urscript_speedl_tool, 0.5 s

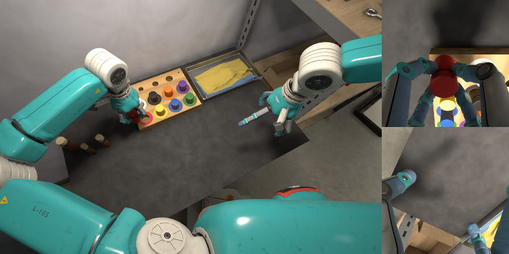R 253 471 242, 0 100 1, -28 -1 96, 92, tips 0 -53 123, 96 0 108, 0 52 123, -96 0 109. L -173 537 284, 1 100 0, -95 1 32, 26, tips 0 19 123, 22 0 123, 0 -20 123, -18 0 123. Base. Camera 642, 3 91 40, 100 -4 0

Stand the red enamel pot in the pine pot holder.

speedl(in_tool([0.000, 0.000, 0.000, 0.00, 0.00, 0.00]), a=5) # right
rq_move(68) # right
set_thumb([0.000, 0.000, 0.000]) # right
set_index([0.000, 0.000, 0.000]) # right
set_middle([0.000, 0.000, 0.000]) # right
set_ring([0.000, 0.000, 0.000]) # right
speedl(in_tool([-0.046, -0.030, 0.031, 0.00, -0.01, 0.02]), a=5) # left
rq_move(232) # left
set_thumb([0.000, 0.000, 0.000]) # left
set_index([0.000, 0.000, 0.000]) # left
set_middle([0.000, 0.000, 0.002]) # left
set_ring([0.000, 0.000, 0.000]) # left
set_base([0.000, 0.000, 0.000])
